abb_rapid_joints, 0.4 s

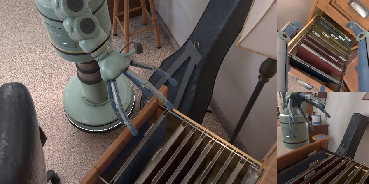R joints -34 10 -6 25 80 11 12, 433 516 412, 19 71 -68, 86 -45 -23, 182, tips 0 -100 191, 95 -31 192, 59 81 192, -59 81 191, -96 -31 192. Torso joints 219. Camera 860 689 1238, -48 -23 -85, -38 93 -4
MoveAbsJ [-33.8,9.8,-6.0,24.6,80.4,11.0,12.0], vmax, fine, tool0;
g_MoveTo 182.3;
Set_thumb [0.0,-100.3,191.4];
Set_index [95.1,-30.9,191.6];
Set_middle [58.8,80.9,191.6];
Set_ring [-59.1,81.4,191.1];
Set_little [-95.6,-31.1,191.5];
Set_torso [218.6];

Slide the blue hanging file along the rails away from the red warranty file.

Stop;
